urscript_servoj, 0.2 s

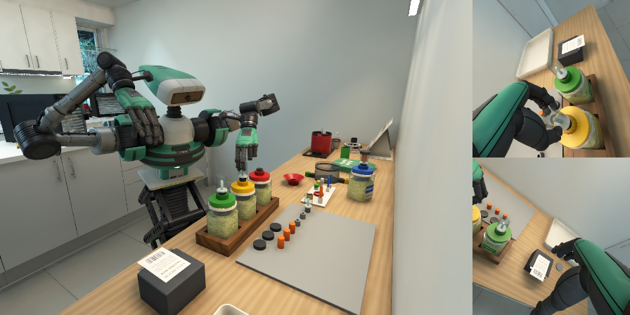R joints 116 70 -57 118 -84 98 -146, 424 -240 366, 0 -1 -100, 96 27 0, 96, tips 15 -12 123, 21 106 124, 4 106 125, -13 107 122, -28 104 102. L joints 137 52 -109 117 103 -54 19, 475 71 228, 1 0 -100, -68 73 0, 27, tips 15 -26 124, 24 -68 125, 6 -68 124, -10 -43 55, -22 -42 51. Torso joints 191. Base. Camera 1115 -442 491, -77 58 -27, 61 79 -1
servoj([2.0220, 1.2219, -0.9921, 2.0566, -1.4676, 1.7180, -2.5466]) # right
rq_move(0) # right
set_thumb([0.015, -0.012, 0.123]) # right
set_index([0.021, 0.106, 0.124]) # right
set_middle([0.004, 0.106, 0.125]) # right
set_ring([-0.013, 0.107, 0.122]) # right
set_little([-0.028, 0.104, 0.102]) # right
servoj([2.3975, 0.9048, -1.9061, 2.0501, 1.7897, -0.9345, 0.3258]) # left
rq_move(184) # left
set_thumb([0.015, -0.026, 0.124]) # left
set_index([0.024, -0.068, 0.125]) # left
set_middle([0.006, -0.068, 0.124]) # left
set_ring([-0.010, -0.043, 0.055]) # left
set_little([-0.022, -0.042, 0.051]) # left
set_torso([0.191])
set_base([0.000, 0.000, 0.0000])

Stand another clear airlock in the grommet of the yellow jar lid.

servoj([2.0200, 1.2231, -0.9934, 2.0578, -1.4685, 1.7162, -2.5470]) # right
servoj([2.3892, 0.9055, -1.9229, 2.0591, 1.7709, -0.9145, 0.3325]) # left
rq_move(223) # left
set_thumb([0.016, -0.041, 0.120]) # left
set_index([0.023, -0.060, 0.123]) # left
set_middle([0.006, -0.062, 0.123]) # left
set_ring([-0.011, -0.044, 0.055]) # left
set_little([-0.021, -0.041, 0.052]) # left
set_base([0.000, 0.000, 0.0003])
